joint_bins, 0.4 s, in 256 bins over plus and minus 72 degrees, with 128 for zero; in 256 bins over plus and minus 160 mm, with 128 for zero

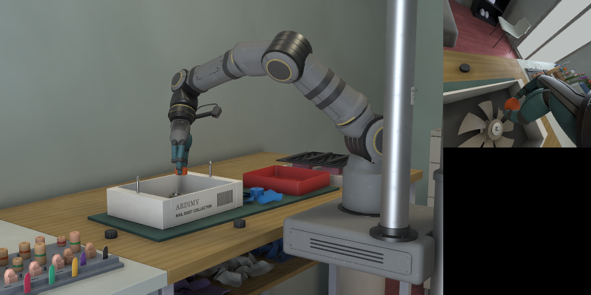R joints 124 -44 121 86 68 95 -129, 439 210 118, 0 0 -100, -46 89 0, 14, tips 12 20 104, 12 56 105, 6 38 55. Torso joints 458. Base. Camera -517 1225 385, 63 -76 -15, -77 -63 -1

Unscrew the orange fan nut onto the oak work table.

81 152 112 174 132 88 141 0 129 133 127 129 123 127 128 128 127 128 128 128 128
